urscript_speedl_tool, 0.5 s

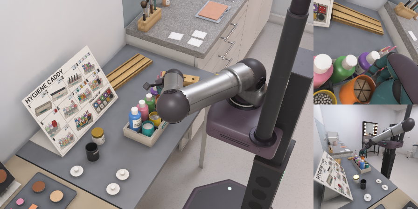R 15 1215 1246, 0 100 0, -28 0 96, 31, tips 15 15 124, 15 77 125, 7 45 63, -10 43 56, -22 42 51. Base. Camera 1357, 0 71 71, 100 0 0

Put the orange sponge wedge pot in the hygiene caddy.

speedl(in_tool([-0.001, 0.001, 0.012, 0.00, 0.00, 0.00]), a=5)
rq_move(214)
set_thumb([0.000, 0.000, 0.000])
set_index([0.000, 0.000, 0.000])
set_middle([0.000, 0.000, 0.000])
set_ring([0.000, 0.000, 0.000])
set_little([0.000, 0.000, 0.000])
set_base([0.000, 0.000, 0.000])
